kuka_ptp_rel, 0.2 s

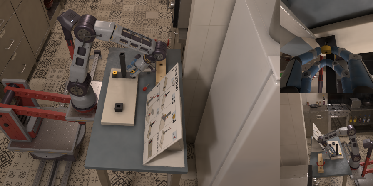R joints 2 11 103 9 107 102, 633 29 73, -64 17 -75, -25 -97 -1, 20, tips 18 -18 146, 18 18 146, -18 4 145, -18 -5 145. Torso joints 138. Base. Camera 784 -1029 1121, -6 64 -76, 100 7 -2

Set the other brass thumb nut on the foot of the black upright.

PTP_REL {A1 -0.01, A2 0.08, A3 0.30, A4 -0.01, A5 -0.38, A6 -0.06}
GRIP(5.7)
SET_index({index_x -1.0, index_y 1.0, index_z 0.0})
